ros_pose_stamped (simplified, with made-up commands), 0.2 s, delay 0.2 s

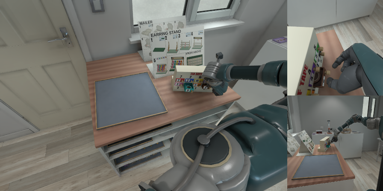R 138 -718 912, 37 -41 -83, -90 -39 -21, 13, tips 15 27 124, 15 66 126, 6 44 74, -10 41 66, -21 39 59. Base. Head -50 48. Camera 101 -67 1421, 43 -51 -74, -77 -64 0
pose: {position: {x: 0.1380, y: -0.7184, z: 0.9118}, orientation: {x: 0.783, y: -0.550, z: 0.283, w: 0.065}}
gripper: {position: 0.0133}
thumb: {thumb_x: 0.0146, thumb_y: 0.0268, thumb_z: 0.1245}
index: {index_x: 0.0155, index_y: 0.0664, index_z: 0.1257}
middle: {middle_x: 0.0061, middle_y: 0.0438, middle_z: 0.0741}
ring: {ring_x: -0.0097, ring_y: 0.0405, ring_z: 0.0655}
little: {little_x: -0.0213, little_y: 0.0395, little_z: 0.0592}
base: {forward: 0.0000, left: 0.0000, turn_left: 0.000}
head: {pan: -0.872, tilt: 0.833}

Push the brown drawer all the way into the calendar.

pose: {position: {x: 0.1337, y: -0.7178, z: 0.8972}, orientation: {x: 0.834, y: -0.444, z: 0.299, w: 0.136}}
gripper: {position: 0.0135}
thumb: {thumb_x: 0.0144, thumb_y: 0.0268, thumb_z: 0.1245}
index: {index_x: 0.0153, index_y: 0.0667, index_z: 0.1257}
middle: {middle_x: 0.0061, middle_y: 0.0439, middle_z: 0.0738}
ring: {ring_x: -0.0097, ring_y: 0.0406, ring_z: 0.0656}
little: {little_x: -0.0211, little_y: 0.0395, little_z: 0.0593}
base: {forward: 0.0001, left: -0.0001, turn_left: 0.000}
